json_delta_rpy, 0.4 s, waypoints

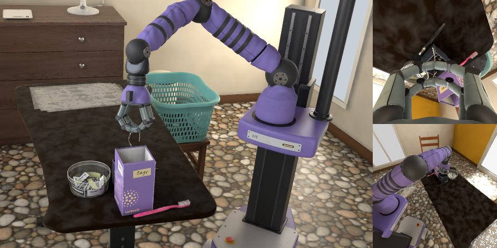R 518 -327 165, 20 12 -97, -4 99 11, 0, tips 19 -6 131, 18 6 131, -18 6 131, -18 -6 131. Camera 1627 326 824, -83 -36 -43, -43 90 8

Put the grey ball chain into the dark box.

{"arm": {"position": {"x": 49.1, "y": 11.6, "z": -2.6}, "rotation": {"roll": 0.0, "pitch": -5.4, "yaw": 16.1}, "thumb": {"thumb_x": 0.0, "thumb_y": 5.9, "thumb_z": -4.0}, "index": {"index_x": 0.0, "index_y": -8.8, "index_z": -6.0}, "middle": {"middle_x": 0.0, "middle_y": -9.9, "middle_z": -6.0}, "ring": {"ring_x": 0.0, "ring_y": 9.8, "ring_z": -5.9}}}
